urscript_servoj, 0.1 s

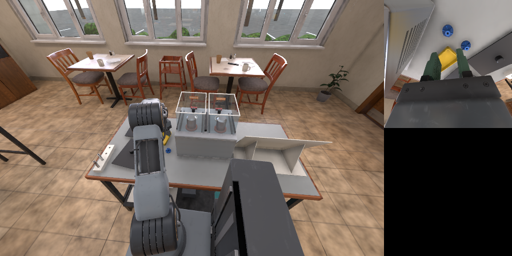R joints 74 45 82 -3 57 -30, 196 -508 891, -6 5 -100, 67 74 0, 34. Torso joints 495. Base. Head -83 43. Camera -50 84 1529, 9 -73 -68, -99 -12 0
servoj([1.2945, 0.7919, 1.4294, -0.0498, 0.9875, -0.5262])
rq_move(162)
set_torso([0.495])
set_base([0.000, 0.000, 0.0000])
set_head([-1.4509, 0.7499])

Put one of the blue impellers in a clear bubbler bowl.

servoj([1.2984, 0.8937, 1.4401, -0.0664, 0.8918, -0.5676])
